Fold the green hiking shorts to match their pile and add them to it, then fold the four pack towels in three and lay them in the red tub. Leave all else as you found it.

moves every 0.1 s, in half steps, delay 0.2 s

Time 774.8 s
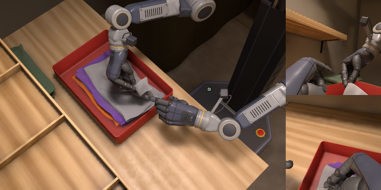C562 R482737385552581475427528438000t514539625i524547625m506549627r490543556l478542551e540709449 L505734371438542566573562530060t515504624i515401625m506456574r490460566l479461559e620709377

L499500504497498503500t500488500i500512500
L499500504t500486500i500512500
L499502504497500503500t500488500i500512500
Lt500490500i500512500
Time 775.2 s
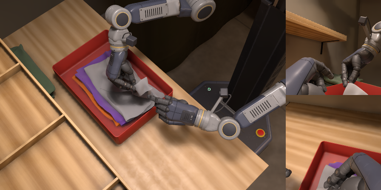C562 R482737385552581475427528438000t514539625i524547625m506549627r490543556l478542551e540709449 L505735372436542565571564529035t515487625i515417625m506456574r490460566l479461559e620709377

L501502504499498503500t500491500i500512500
L499502504497498503500t500491500i500512500
L499504504t500500499i500501500
L499502503499498503500t501489497i501512497m500500499r500500498l500500499
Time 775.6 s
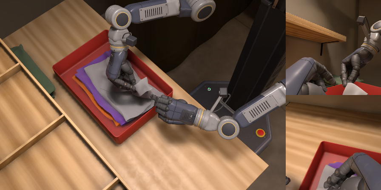C562 R482737385552581475427528438000t514539625i524547625m506549627r490543556l478542551e540709449 L504735373435542563570566528016t515475625i515432626m506456574r490460566l479461559e620709377

L498502505497498503500t500498500i500504500m500500501r500500499l501500500
L498504507m500500501
L498504505499500503500t500502501i500499501m500500501r500500501l500500501
L498502505497500503500t501483495i502517494m500500498r500500499l500500499
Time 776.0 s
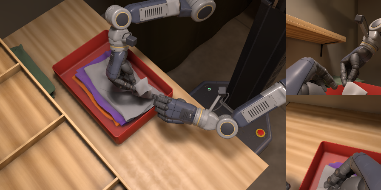C562 R482737385552581475427528438000t514539625i524547625m506549627r490543556l478542551e540709449 L504736374433542562568568528009t515471624i516437625m506456575r490460565l479461559e620709376

L498502507497498503500t500498500i500499500m500500499r500500501l500500501
L500504506497498503500i499495501
L500504506m500500501r500500501l500500501
L498502505499500503500
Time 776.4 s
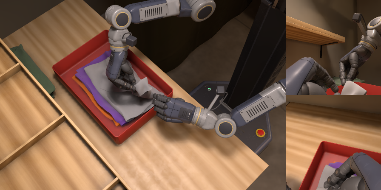C562 R482737385552581475427528438000t514539625i524547625m506549627r490543556l478542551e540709449 L503737375432541561566570527003t515466623i516440625m506456574r490460566l479461560e620709376

L498504505497498503500
L498504507497498503500
L498504507
L496504508499500503500
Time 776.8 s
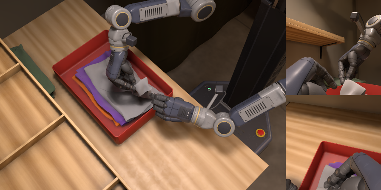C562 R482737385552581475427528438000t514539625i524547625m506549627r490543556l478542551e540709449 L502738376431541559565571526007t515469624i515437625m506456574r490460566l479461560e619709375

L496504508497498503500
L498504507497498503500
L498504507
L496504508497500503500
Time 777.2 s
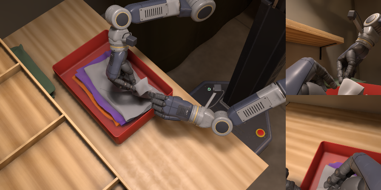C562 R482737385552581475427528438000t514539625i524547625m506549627r490543556l478542551e540709449 L501739377429541558563573526007t515469624i515437625m506456574r490460566l479461560e618709375

L496504508
L499502504
hold
hold
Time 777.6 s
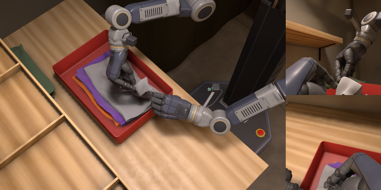C562 R482737385552581475427528438000t514539625i524547625m506549627r490543556l478542551e540709449 L500740378429540557562574525007t515469624i515437625m506456574r490460566l479461560e617709374

L499504503
L494506506
L489504512
L486502515
L487500517
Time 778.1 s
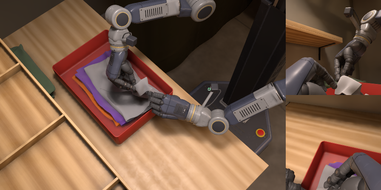C562 R482737385552581475427528438000t514539625i524547625m506549627r490543556l478542551e540709449 L498742380429540557562574525007t515469624i515437625m506456574r490460566l479461560e616709373

L487498517
L491498516
L493498511
L496498508
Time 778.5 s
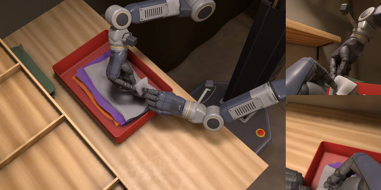C562 R482737385552581475427528438000t514539625i524547625m506549627r490543556l478542551e540709449 L495742383429541557562574525007t515469624i515437625m506456574r490460566l479461560e614709371

hold
hold
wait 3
L502498499503496501500t500506500i500494500
L500498500504492501500
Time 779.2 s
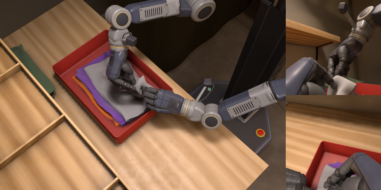C562 R482737385552581475427528438000t514539625i524547625m506549627r490543556l478542551e540709449 L494742384429541557562574525007t515469624i515437625m506456574r490460566l479461560e613709371

L500498500504492499500
L500498500504492499500
L500498500506492500500
L501498502506492500500
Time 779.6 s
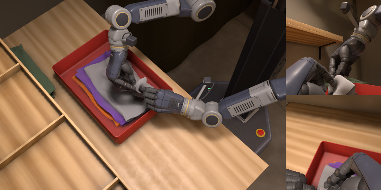C562 R482737385552581475427528438000t514539625i524547625m506549627r490543556l478542551e540709449 L494741384426539555561573530016t515475624i515432625m506456574r490460566l479461560e615709372

hold
hold
hold
hold
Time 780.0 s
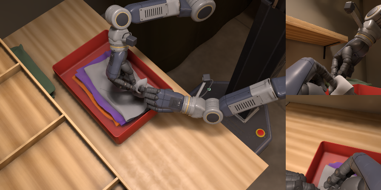C562 R482737385552581475427528438000t514539625i524547625m506549627r490543556l478542551e540709449 L493741384424538553560572535016t515475624i515432625m506456574r490460566l479461560e615709372

L500498500t500495500i500504500
L499496498
L497494499t500495500
L497494499t500496500i500504500
L500494500t500496500
L500494500t500496500i500504500
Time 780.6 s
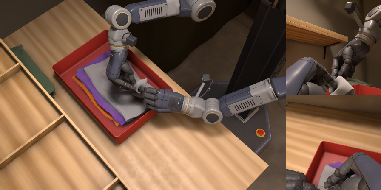C562 R482737385552581475427528438000t514539625i524547625m506549627r490543556l478542551e540709449 L493740383424538553560572535009t515470624i516435625m506456574r490460566l479461560e615709372

L499496498t500496500i500504500
L497494499t500496500i500504500
L497494499t500496500i501504500
Lt500496500i501504500
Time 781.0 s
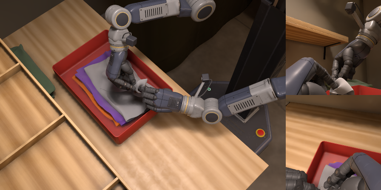C562 R482737385552581475427528438000t514539625i524547625m506549627r490543556l478542551e540709449 L492740383424538553560572535002t515466624i516440625m506456574r490460566l479461560e614709372

Lt499496500i500504500
Lt499496500i500504500
Lt500495500i500504500
L502498499t500494500i501505500
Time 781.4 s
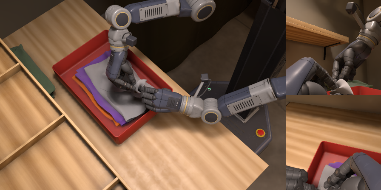C562 R482737385552581475427528438000t514539625i524547625m506549627r490543556l478542551e540709449 L492739383424538553560572535000t515461625i516445626m506456574r490460566l479461560e614709372

Lt500493499i501506499
Lt500492499i501507498
Lt502480493i503519493m500500499r500500498l500500499
Lt504465482i507534482m500500497r500500497l501500497
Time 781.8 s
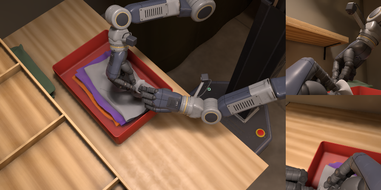C562 R482737385552581475427528438000t514539625i524547625m506549627r490543556l478542551e540709449 L492739383424538553560572535000t515461626i516446626m506456574r490460566l479461560e614709372

Lt507451471i510546468r500500497
Lm500500497r500500497l501500497
Li510544469m500500497r500500497
Lm500500497r500500497l500500498
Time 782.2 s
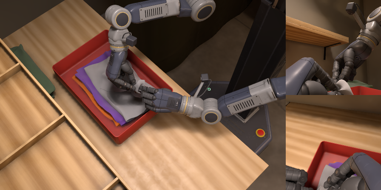C562 R482737385552581475427528438000t514539625i524547625m506549627r490543556l478542551e540709449 L492739383424538553560572535000t515459626i516447626m506456572r490460563l479461557e614709372

Lt507453472m500500497r500500497l500500498
Lm500500497l500499498
Lm500500497r500499497l500499498
Lm500500497l500499498
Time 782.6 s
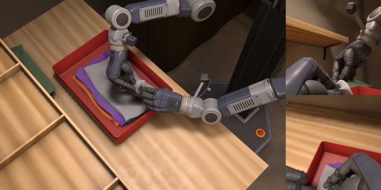C562 R482737385552581475427528438000t514539625i524547625m506549627r490543556l478542551e540709449 L492739383424538553560572535000t515458625i516446626m506456568r490460560l479460554e614709372

L502498499m500500497r500499498l500499498
L506496494501502496500m500499498
L509494489500504494500m500499498r500499499l500499499
L510494486500504494500
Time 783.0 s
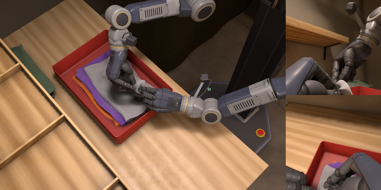C562 R482737385552581475427528438000t514539625i524547625m506549627r490543556l478542551e540709449 L492739383424538553560572535000t515458625i516446626m506456564r490459557l478459552e615709372

L510494486500504494500r499499499
L510492486501504496500r499499499
L509494489501504496500r500498499
hold
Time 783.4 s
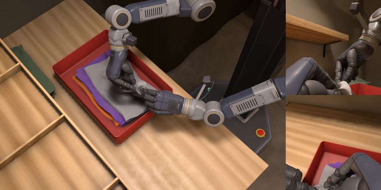C562 R482737385552581475427528438000t514539625i524547625m506549627r490543556l478542551e540709449 L494738379428542555565568533000t515458625i516446626m506455563r490458556l478458551e617709373

Lr500499500
hold
hold
hold
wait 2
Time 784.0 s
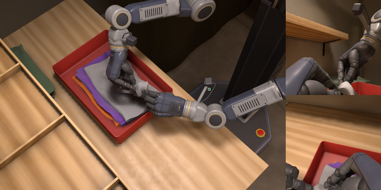C562 R482737385552581475427528438000t514539625i524547625m506549627r490543556l478542551e540709449 L494737378429543557567567532000t515457625i516446626m506455563r490457556l478458551e617709373

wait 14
Rt507543475i493481490m497479485
Rt505527487i497492496m499491492r500498503l500500502
Rt502502497i500510501m500509498r500498507l501498506
Rt501489500i500516501m500516499r500498506l501498505
Rt501486501i499515500m499515499l500499503
Ri499512499r500500502l500500502
Rt500495500i499504499m500503500r500500502
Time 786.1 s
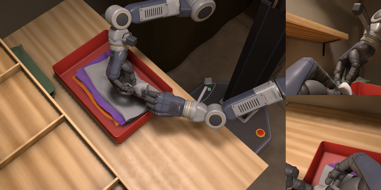C562 R482737385552581475427528438015t515532624i524562626m506563625r490541562l478540556e540709449 L494737378429543557567567532000t515457625i516446626m506455563r490457556l478458551e617709373

Rt500499500i500501500m500499500r500500502l500500502
Rt500501500r500500502
Rl500500501
Ri500499500r500499501
Rr500499501
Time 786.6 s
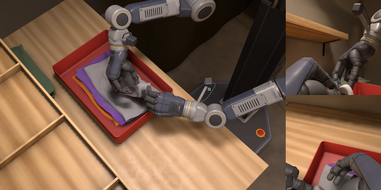C562 R482737385552581475427528438022t515528624i524565625m506566625r490540566l478540559e540709449 L494737378429543557567567532000t515457625i516446626m506455563r490457556l478458551e617709373

Rl501499501
R501496502
R499488503501500502500
R494480506499500504500
R489472510500500506500
R484470514503500508500
R479476518503498509500
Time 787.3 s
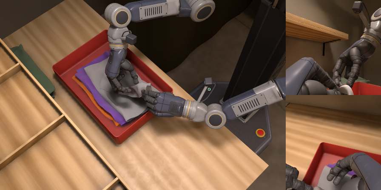C562 R480734386551582475426526438022t515528624i524565625m506566625r490540566l479539559e539709449 L494737378429543557567567532000t515457625i516446626m506455563r490457556l478458551e617709373

R474484522505498513500
R472490522507500514500
R472492524509500514500
R474492524506500513500
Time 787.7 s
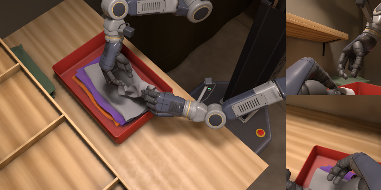C562 R475730390543587478424522438022t515528624i524565625m506566625r490540566l479539559e537709447 L494737378429543557567567532000t515457625i516445626m506455563r490457556l478458551e617709373

R478494522506500511500
R483498519505500509500
R488498515
R496498506501500504500
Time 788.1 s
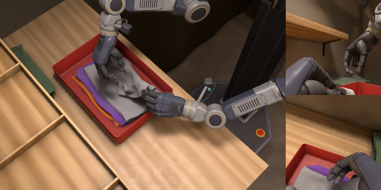C562 R468729395536592482423518439022t515528624i524565625m506566625r490540566l479539559e535708447 L494737378429543557567567532000t515457625i516445626m506455563r490457556l478458551e617709373

hold
hold
hold
R493500509503500503500t500493500i500507500m500507500
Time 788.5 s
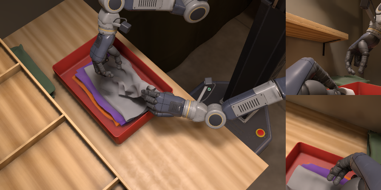C562 R467729396534593483422517439022t515528624i524565625m506566625r490540566l479539559e535708447 L494737378429543557567567532000t515457625i516445626m506455563r490457556l478458551e617709373

R481504519505498507500t500491500i500509500m500509500
R469506528506498511500
R461508535508498512500e485498505
R457508540512498515500
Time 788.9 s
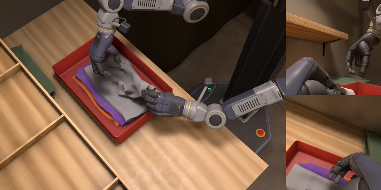C562 R464730399530594486422516439036t515522624i524572625m506573625r490540566l479539559e534708447 L494737378429543557567567532000t515457625i516445626m506455563r490457556l478458551e617709373

R454510544512498517500
R453510542512498517500
R453510542512498517500
R457510540510498516500
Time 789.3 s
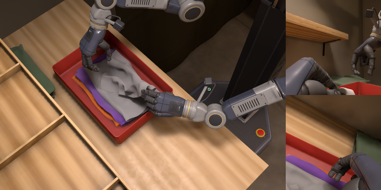C562 R453733408520598494422512439039t515520624i524574625m506574625r490540566l479539559e530707448 L494737378429543557567567532000t515457625i516445626m506455563r490457556l478458551e617709373

R460508537510498516500
R467504528508500512500
R479504520507500508500
R491502510
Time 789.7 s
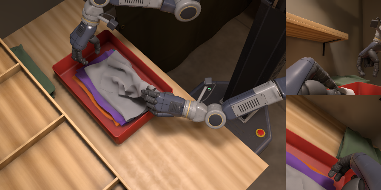C562 R442735417508600502421508439039t515520624i524574625m506574625r490540566l479539559e528707448 L494737378429543557567567532000t515457625i516445626m506455563r490457556l478458551e617709373

hold
hold
hold
hold
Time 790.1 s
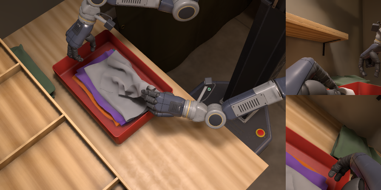C562 R440735419506600505421508439039t515520624i524574625m506574625r490540566l479539559e527707448 L494737378429543557567567532000t515457625i516445626m506455563r490457556l478458551e617709373

R503498501 Li511547468
Rt500496500i499505501m500496498
Rt500487502i497515502m499481487
Rt500476501i495523501m499473471
Rt500474498i494523498m500476457
Rt500481497i494516496m501488468
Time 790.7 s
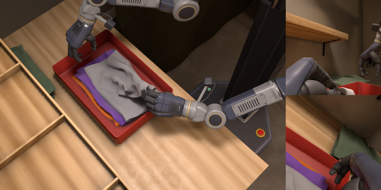C562 R440735419506600505421508439051t515506626i521590627m505555610r490540566l479539559e527707448 L494737379429543557567567532000t515457625i516445626m506455563r490457556l478458551e617709373

Rm501499483
Rm501500493
hold
Rt500504501i500496501
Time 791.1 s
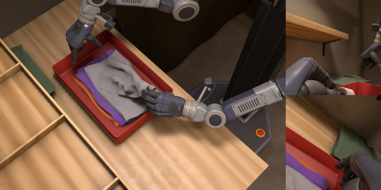C562 R440735419506600505421508439071t515488623i515603625m506545577r490540566l479539559e527707448 L494737378429543557567567532000t515457625i516445626m506455563r490457556l478458551e617709373

R504498499499498503500t500512502i500488501
R507498495499494503500t500516501i500489500
R509500495500492500500t500513500i500493499 Li511547468
R511500494500492500500t500510499i500492499
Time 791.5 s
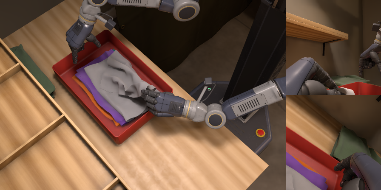C562 R440735418505600504423506437054t515499625i515591626m507544575r490540566l479539559e528707448 L494737379429543557567567532000t515457625i516445626m506455563r490457556l478458551e617709373

R511502494498490501500t500513500i500488500
R512502492498488501500t500514500i500488500
R512502492499490503500t500512500i500488500
R512502492499490503500t500509500i500488500
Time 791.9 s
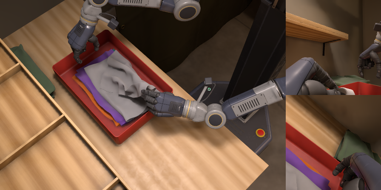C562 R442736417505600504428506431032t515514624i515579625m507544575r490540566l479539559e529707448 L494737378429543557567567532000t515457625i516445626m506455563r490457556l478458551e617709373

R512504492498488501500t500508500i500490500
R513506494500488500500t500507500i500495500
R513506494500490500500t500503500i500497500
R512506492498490501500t500499500
